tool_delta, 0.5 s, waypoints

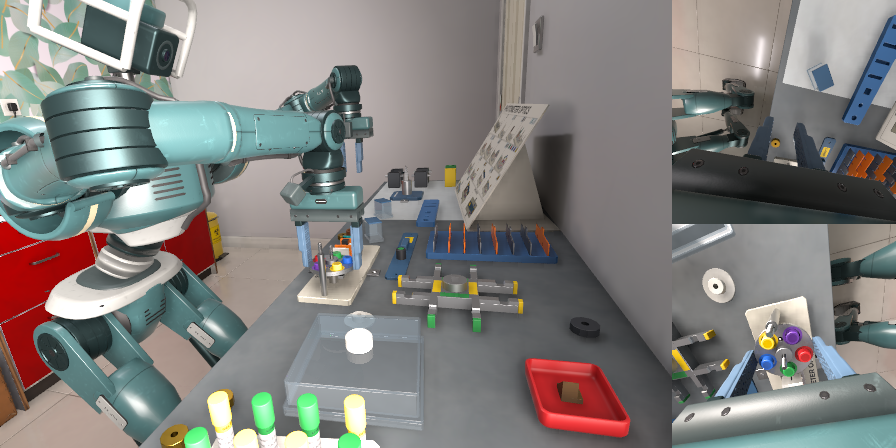R -27 239 591, 0 100 1, -95 0 30, 77. L 27 143 954, -1 100 0, 95 1 -30, 30. Base. Camera 290, -2 29 96, 100 8 0

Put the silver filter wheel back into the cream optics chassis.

R500500500500500500514 L500500500 B500500500
